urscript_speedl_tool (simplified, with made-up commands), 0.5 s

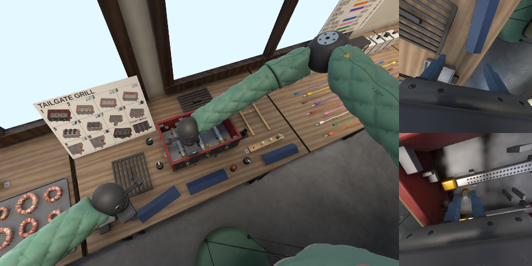R -14 823 339, 1 100 0, -40 0 92, 21. L -230 774 85, 0 100 0, 60 0 -80, 80. Base. Camera 905, 4 88 47, 100 -4 0

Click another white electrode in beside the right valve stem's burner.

right: speedl(in_tool([-0.057, -0.021, -0.156, 0.00, 0.00, 0.00]), a=5)
right: rq_move(205)
left: speedl(in_tool([-0.001, 0.000, 0.000, 0.00, 0.00, 0.00]), a=5)
left: rq_move(70)
set_base([0.000, 0.000, 0.000])
